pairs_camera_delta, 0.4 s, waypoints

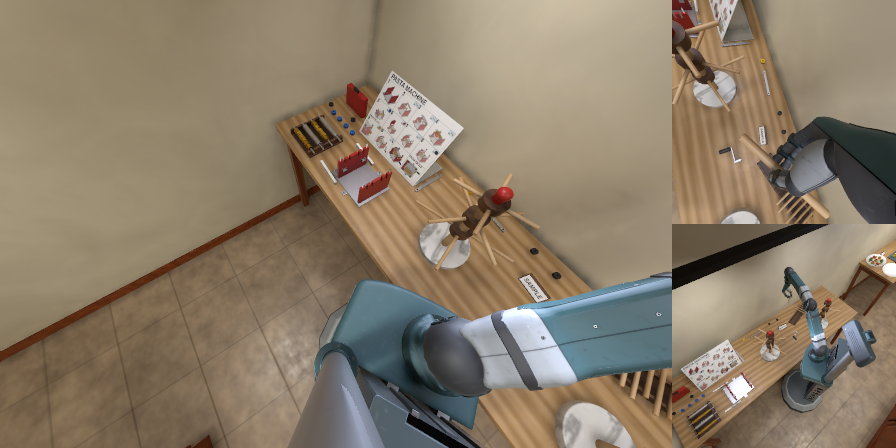R 748 79 427, -32 83 46, 33 -36 87, 6, tips 16 36 124, 23 58 125, 7 57 125. Base. Camera 1737, 0 -43 -90

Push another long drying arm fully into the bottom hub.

position x=+1 y=+2 z=-1 grip=-6 thumb thumb_x=+2 thumb_y=+17 thumb_z=-7 index index_x=-2 index_y=-9 index_z=-3 middle middle_x=-1 middle_y=-9 middle_z=-4 | base forward=-24 left=+0 turn_left=+1.3
